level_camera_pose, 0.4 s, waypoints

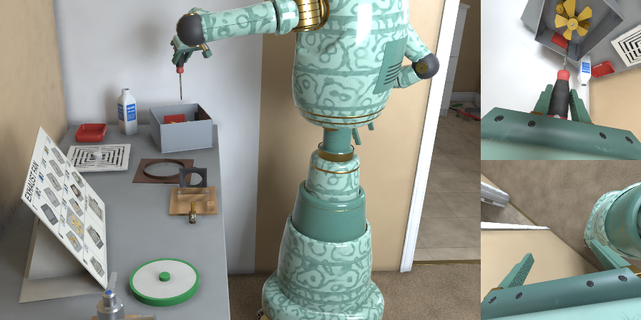R 504 780 1989, 35 94 -1, -57 21 -79, 110. L -209 480 1930, -39 76 52, -79 1 -61, 32. Base. Camera 1579, 1 41 91, 100 -2 0
R626695747535594499443521421110 L448620732461576552421501439032 B500500500

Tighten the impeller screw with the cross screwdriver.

L447635732461576552421501439015
